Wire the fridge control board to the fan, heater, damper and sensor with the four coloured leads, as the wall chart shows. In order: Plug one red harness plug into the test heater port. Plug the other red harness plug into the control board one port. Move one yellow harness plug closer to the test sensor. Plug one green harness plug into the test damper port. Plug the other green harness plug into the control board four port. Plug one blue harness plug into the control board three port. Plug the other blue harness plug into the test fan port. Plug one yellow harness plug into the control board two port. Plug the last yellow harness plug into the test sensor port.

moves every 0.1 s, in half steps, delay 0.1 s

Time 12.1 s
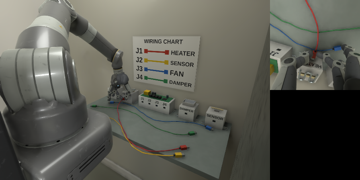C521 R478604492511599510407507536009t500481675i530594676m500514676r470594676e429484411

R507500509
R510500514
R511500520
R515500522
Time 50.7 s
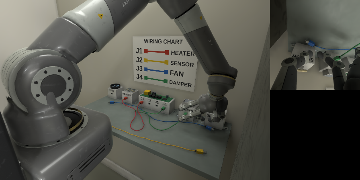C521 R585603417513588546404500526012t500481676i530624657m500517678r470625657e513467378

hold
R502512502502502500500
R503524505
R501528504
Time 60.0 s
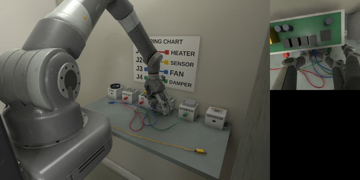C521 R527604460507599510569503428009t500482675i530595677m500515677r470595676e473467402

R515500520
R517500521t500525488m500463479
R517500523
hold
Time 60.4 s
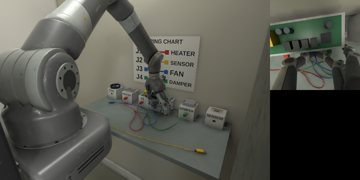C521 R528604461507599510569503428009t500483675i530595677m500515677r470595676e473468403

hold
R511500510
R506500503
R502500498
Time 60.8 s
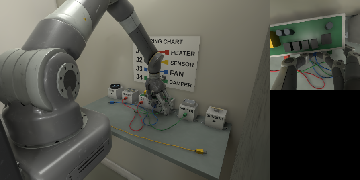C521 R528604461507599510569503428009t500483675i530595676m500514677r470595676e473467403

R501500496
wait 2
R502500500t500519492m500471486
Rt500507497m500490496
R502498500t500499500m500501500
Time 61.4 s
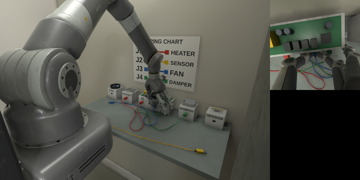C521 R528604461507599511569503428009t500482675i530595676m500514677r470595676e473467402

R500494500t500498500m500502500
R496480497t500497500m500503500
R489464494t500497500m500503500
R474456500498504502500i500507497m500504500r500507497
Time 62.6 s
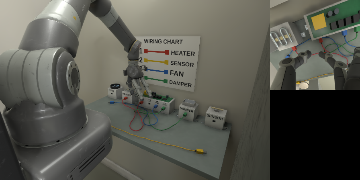C521 R491590480498600500553501415023t500476675i530624658m500522678r470624657e453468406

R399504558493516509500e480538523
R401514556495516509500r500502498
R410526552495516509500
R425540542497512510500r500503497
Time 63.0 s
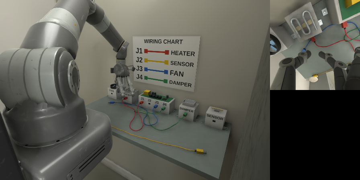C521 R470593492492600495541499409024t500475676i530624657m500522678r470623659e448479412

R441550532499510508500
R463548521499506506500
R480536513500504502500r500503497
R491520505
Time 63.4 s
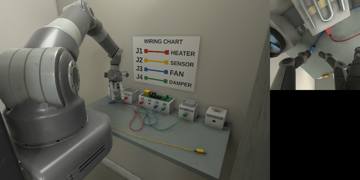C521 R460603498488599494537499407024t500475676i530624657m500522678r470622659e447489417

hold
hold
R502498500
R502502500
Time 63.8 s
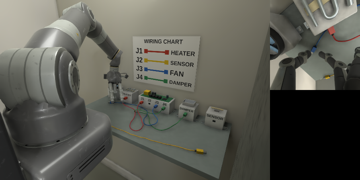C521 R460604498488599494536499407024t500475676i530624657m500522678r470622659e447490417

R502514500502498502500
R502526500
R502528500
R500524500
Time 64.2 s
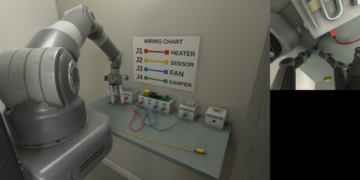C521 R460608498487599495537500407024t500475676i530624657m500522678r470622659e448492417

R500520498
R500518498t500505500m500495500r500502498
R500512500t500506500
Rt500506500m500494500
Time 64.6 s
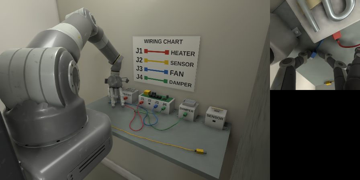C521 R460612498487599495537501407018t500478676i530624657m500519678r470621660e448494418

Rt500506500m500494500r500503497
Rt500502499m500498499
R501506496t500511495i500497503m500484493r500502498
Rt500520490i500493506m500470484r500498501
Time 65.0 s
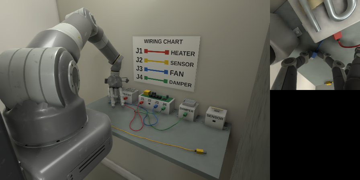C521 R460612498487599496537501407015t500479677i530624657m500517679r470621661e448494418

Rt500527486m500461477r500495504
R500500498t500526487i500492506m500463479r500493505
R498484498500502500500t500525488i500492506r500495504
R497466495500504500500i500492506r500497502
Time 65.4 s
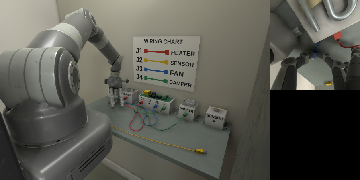C521 R460611498486599495536501407009t500482675i530615665m500514676r470610669e447493418

R490454488500514500500i500492505m500464480r500499500
R482452483500526500500i500492505
R478458483500538500500i500492505r500501499
R478464487500548500500i500492505
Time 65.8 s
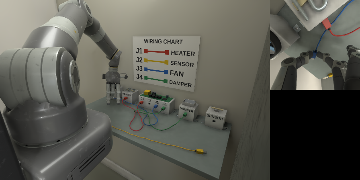C521 R456601495486599499518501402009t500482675i530606671m500514676r470603673e443483413

R482474495500554500500
R488482502500556500500
R491490509498556500500
R490494511500556500500
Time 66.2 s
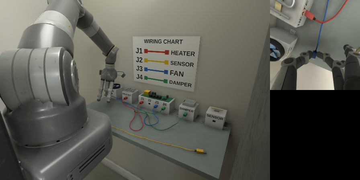C521 R453597495486599504481501402009t500482675i530600675m500514676r470603673e439478411

R492496513500556498500
R494496515500556498500
R494500515500556498500
R496502516500558500500e480508497
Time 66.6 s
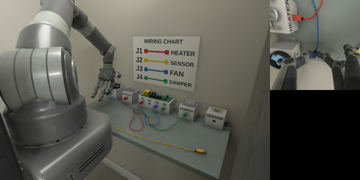C521 R452596499491599510437502423009t500482675i530600675m500514676r470603673e432479410

R495500518502558500500e480508497
R495498518502556498500e476512499
R493500517500556498500
R491502517500558498500
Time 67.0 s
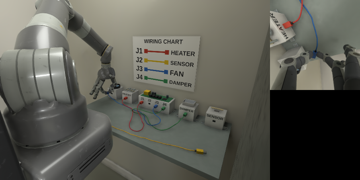C521 R450596503497599514409503458009t500482675i530600675m500514676r470603673e427482409

R494504515500558498500
R493504517500556500500
R496510516500556500500
R493514517500556498500
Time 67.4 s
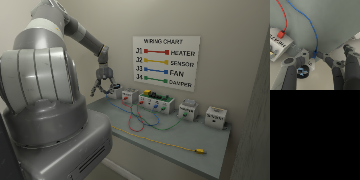C521 R449597506503599514400503501009t500482675i530600675m500514676r470603673e422488411

R494518513500552498500
R494520511500544500500
R497522508500532500500
R497520506500522500500
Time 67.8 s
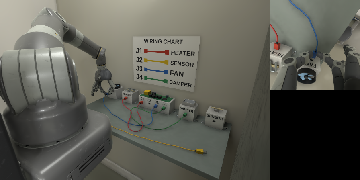C521 R448602509508599511406504534009t500482675i530600675m500514676r470603673e420496412

R498512502500512500500
hold
hold
R505500507504496499500
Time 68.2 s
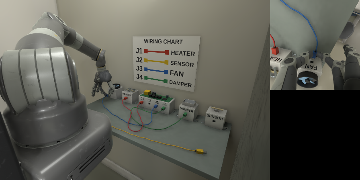C521 R448604509509599511408504539009t500482675i530600675m500514676r470603673e419498413

R510500514506494499500
R508500511
R507500509
R505500507
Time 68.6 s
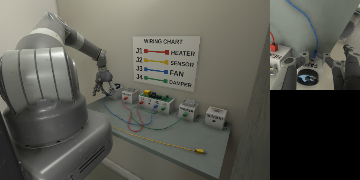C521 R450604512509599514407504536009t500482675i530600675m500514676r470603673e420499414

R505500505
R505498507
R506498511
R508500513
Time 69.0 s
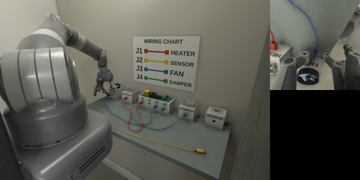C521 R451604513509599513407504537009t500482675i530600675m500514676r470603673e422500414

R512500516
R514500518
R513502520
R515502522
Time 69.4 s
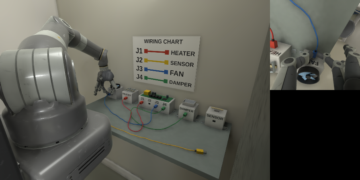C521 R451603514509599513407504536009t500482675i530600675m500514676r470603673e424502415

R515502524
R517502523
hold
R506500511
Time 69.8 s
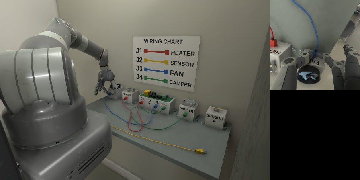C521 R452604515509599512407504536009t500482675i530600675m500514676r470603673e426503416

R501500504
R498500500
R498500498
hold
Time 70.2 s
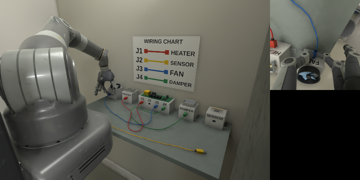C521 R452604515509599514407503537009t500482675i530600675m500514677r470603673e424501415

hold
R498500500
R498500500500498500500
hold
R500500500500500500500t500513495m500480492r500502499
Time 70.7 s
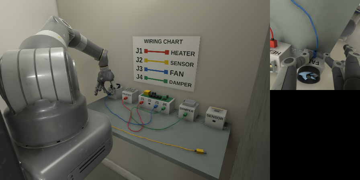C521 R452604515509599514407504536009t500482675i530600675m500514677r470603673e423501415

R502498500t500501500m500499500r500501500
R502498500t500498500m500501500
R502498500t500497500m500502500
R498488498t500497499m500503499r500499500
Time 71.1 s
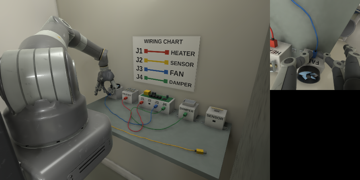C521 R452603515509599514407504536012t500480675i530600675m500516677r470603673e423501415

R495472491500498500500i500502499r500501500
R489460478500492500500t500498500i500507496m500503500r500505497
R484456467500482500500t500498501i500514491m500503501r500514491
R478460458500468500500t500498501i500518488m500503501r500516488
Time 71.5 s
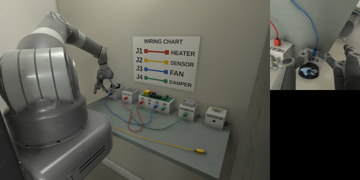C521 R450597512509599514405503532018t500478675i530603673m500519677r470606671e420493411

R471468445500454502500i500516488r500513490e483424461
R469478435498446502500i500511491m500502501r500509493e490424460
R468486431498442500500i500505495r500506495e494432461
R464494430498442500500i500503497
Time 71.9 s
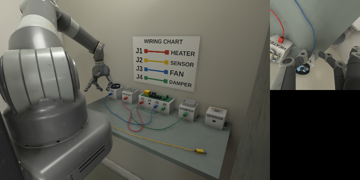C521 R444591499502599516400503496022t500476675i530618662m500522678r470622660e416476402

R464498430498442502500i500503497r500502498
R466498430498440502500i500503497
R468500431498440502500i500504497
R466500430496440499500r500503497
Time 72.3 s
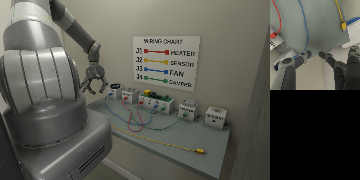C521 R436590486495599515409502458023t500476676i530616664m500522678r470623659e417467396

R465500432496440499500
R465506432498442502500i500505496
R465516432498442502500i500505496
R467530437498444500500i500504496
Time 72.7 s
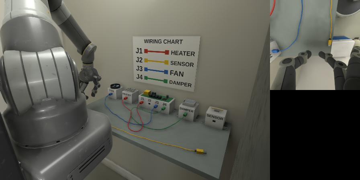C521 R428591471489599511438501422023t500476676i530621661m500522678r470622659e419459390

R470546445498452500500
R478552456498464500500i500503497
R488544472498476500500i500503497
R494528485498486500500
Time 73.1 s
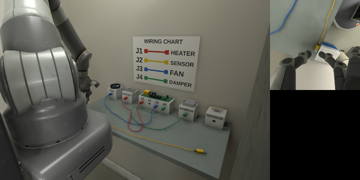C521 R421600458487599505470501405023t500476676i530621660m500522678r470622659e419458389

R497512495
hold
Ri500503497
hold
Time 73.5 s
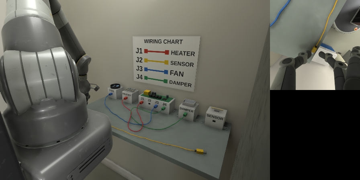C521 R420604456487599503476500403023t500476676i530620661m500522678r470622659e419460391

hold
Ri500503497
hold
Ri500503497
Ri500503497
Ri500503497
Ri500503497
R500502500
R500514500i500505496
R502526498
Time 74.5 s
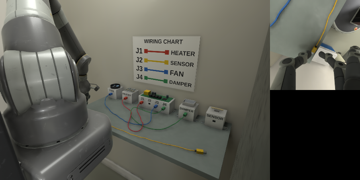C521 R420604457487599503476500403023t500476676i530616665m500522678r470622659e419460391

R502528498
R502524498i500505496
R500522500i500505496
R500520500t500503501m500495500r500502498
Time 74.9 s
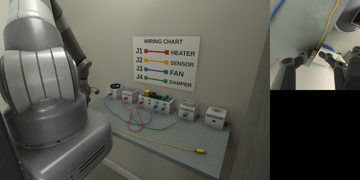C521 R420610456487599503476500403023t500476676i530621660m500522678r470622659e419463394

R500512500500500502500t500504501
R500504498m500499500
Rt500505500
Rt500506500
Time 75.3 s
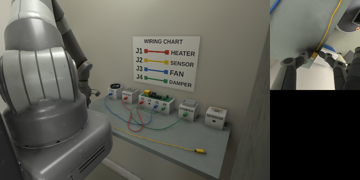C521 R420612457486599504476500403021t500478676i530625657m500522679r470621660e420464395

Rt500506500
Rt500506500
Rt500506499
Rt500506499
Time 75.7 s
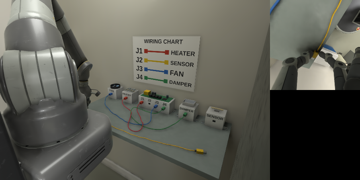C521 R420612457486599504476501403017t500483677i530625657m500523679r470621660e420464395

Rt500502499m500496499
Rt500510496i500496503m500481493r500501499
Rt500519490i500493506m500466484r500498502
R500502498t500526486i500493506m500457477r500494505
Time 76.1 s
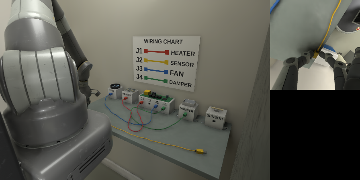C521 R420612457486599504476500403012t500486676i530623659m500522678r470621661e420464395

R504486501500502500500i500492506r500492506
R508466501500504500500i500492506m500460479r500491506
R522452499500512500500t500522489i500492506m500464481r500493505
R542450502500522500500t500517492i500492505m500471487r500492505
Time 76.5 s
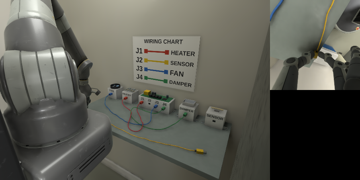C521 R422607457486599504473500404009t500487675i530614666m500519678r470611668e420460392

R570452506500536500500t500511496i500492505m500479492r500492505
R592458507500548498500i500492505r500492505
R604472507500556498500t500514493i500492505m500475489r500494503
R610488508500560500500t500518492i500492504m500472487r500496502
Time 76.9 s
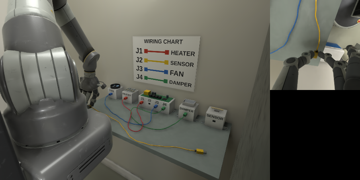C521 R435598457488599508450501413010t500486675i530605671m500519678r470604672e424456389

R614496510500560500500t500521490i500495502m500468485
R612500508500560498500t500523489i500497501m500465482r500497501
R610500508501560496500t500525487i500496501m500461479
R610500508500560498500r500497501
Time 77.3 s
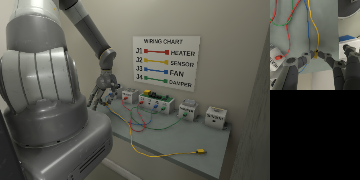C521 R460596459493599513416501445009t500487675i530598675m500519678r470600674e430456392

R610500510500560498500r500496501
R612500510500558498500r500497501
R610504508500558498500
R608508509500558498500
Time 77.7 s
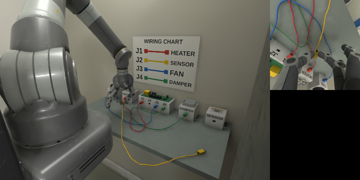C521 R485596461500599514401502489009t500487675i530594676m500519678r470595676e435461398

R600518510500554498500
R586526508498546498500
R562528505498532498500
R540524504500522498500
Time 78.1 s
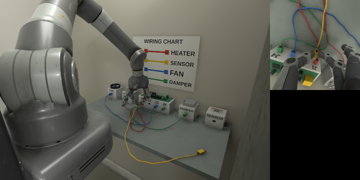C521 R507600462506599512404503529009t500487675i530594676m500519678r470594676e442470406

R518514501
hold
Rt500522488i500500501m500464481
Rt500517492i500497502m500472487r500497501
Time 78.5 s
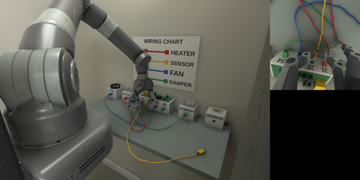C521 R513604462508599511408503539009t500487675i530594676m500519678r470594676e444474409

Rt500512495i500495502m500480492r500495502
R502500500502502500500t500510496i500497501m500482493r500497501
R508500503504502501500i500501500r500501500
R513500508508502501500t500511495i500503499
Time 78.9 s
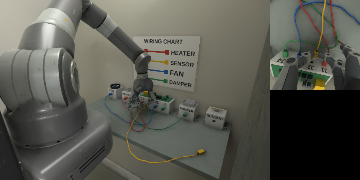C521 R513604463508599511408503539010t500486676i530590678m500519678r470591677e444474409

R513500510506502501500
R509500505
R505500507
R503500507
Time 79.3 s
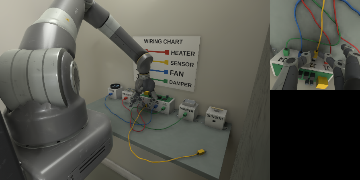C521 R515604464508599515409501540010t500486676i530593677m500519678r470593677e447474409

R503500505
R505498505
R505498509
R506500511
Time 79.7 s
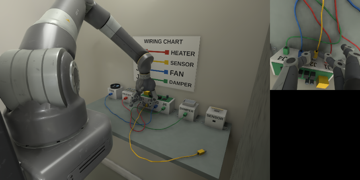C521 R516603466508599515408501540010t500486676i530593677m500519678r470593677e448475410

R510502514t500513494i500501499m500480492r500501500
R512502518t500515493m500476490
R513502524t500518491m500472487
R518500529t500520490m500468484
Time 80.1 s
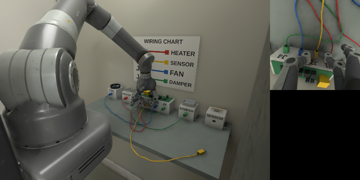C521 R517604467508599514408502540010t500487675i530594676m500519678r470594677e448476410

R518500531t500522489m500464482
R514500526t500524487m500461479
R514500528
hold
